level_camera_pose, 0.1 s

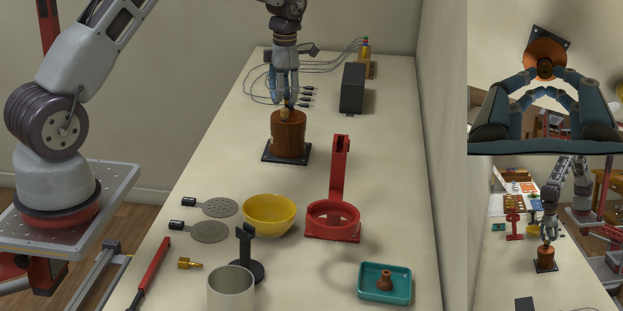R 126 634 1513, 0 100 0, 22 0 -98, 22, tips 18 -19 146, 18 19 147, -18 7 143, -18 -6 143. Camera 1619, 0 47 88, 100 0 0
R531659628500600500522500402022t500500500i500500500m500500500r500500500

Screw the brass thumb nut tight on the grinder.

R531659628500600500520500402021t500501500i500500499m500499499r500501499
